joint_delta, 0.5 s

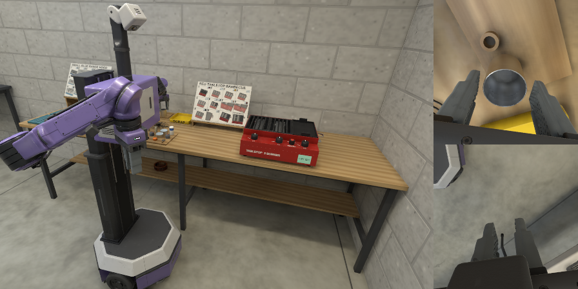R joints 124 101 85 119 -8 -162 39, 335 -459 315, 0 0 -100, 82 -58 0, 24. L joints 122 139 95 49 -87 -114 -89, -138 791 69, 1 0 -100, 56 83 0, 62. Torso joints 695. Base. Camera 683 -988 682, -18 88 -43, 98 21 4

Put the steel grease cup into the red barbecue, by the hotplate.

L503500494496495510494500 B500500500
